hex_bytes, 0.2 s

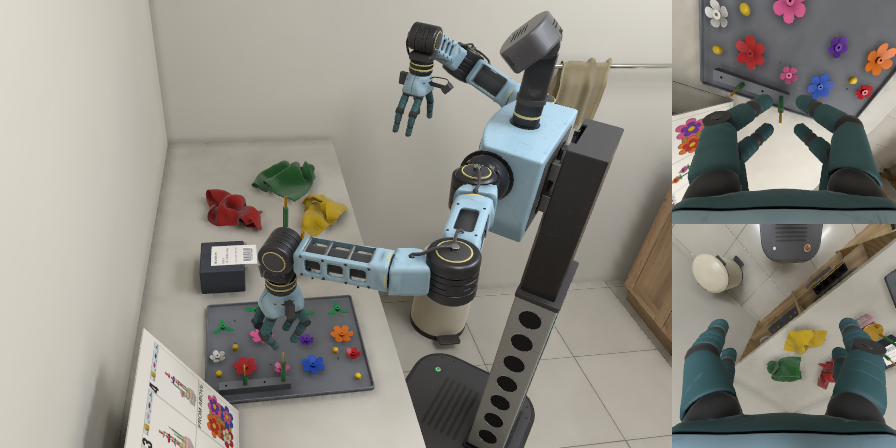R 243 666 1387, 0 100 0, -53 0 -85, 112, tips 19 -66 131, 19 66 131, -19 66 131, -19 -66 131. L -63 877 804, 0 100 0, 88 0 48, 23, tips 19 20 131, 19 -19 131, -19 -20 131, -19 20 131. Base. Camera 1855, 3 59 81, 100 -6 0

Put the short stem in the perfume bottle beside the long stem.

8008008008008008000008008008008008008008008008008008008007F17FA80E800800800CBF800800800800800800800800800800800800800800800
